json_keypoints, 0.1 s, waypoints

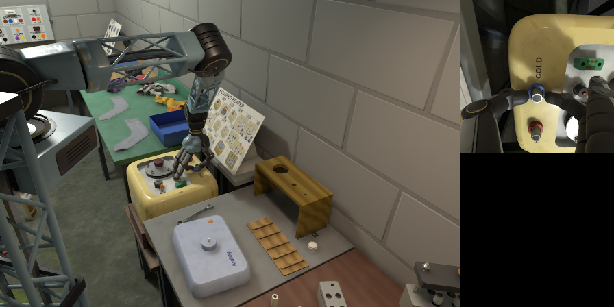R 745 -213 31, -3 3 -100, -65 76 4, 27, tips 0 -27 158, 30 106 171, 0 23 160, -30 94 176. Camera -456 -644 878, 83 19 -52, 23 -97 0
{"arm": {"points": [748.5, -215.6, 150.7, 760.1, -230.3, 29.9, 729.8, -194.7, 31.7], "thumb": [0.0, -27.0, 158.0], "index": [30.3, 106.3, 171.4], "middle": [0.0, 23.0, 159.6], "ring": [-30.3, 94.4, 176.4]}}

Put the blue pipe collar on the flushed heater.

{"arm": {"points": [748.6, -216.5, 144.2, 755.0, -224.3, 23.5, 734.2, -199.5, 25.2], "thumb": [0.0, -22.6, 156.4], "index": [30.3, 108.3, 170.4], "middle": [0.0, 16.8, 157.3], "ring": [-30.3, 94.5, 176.3]}}
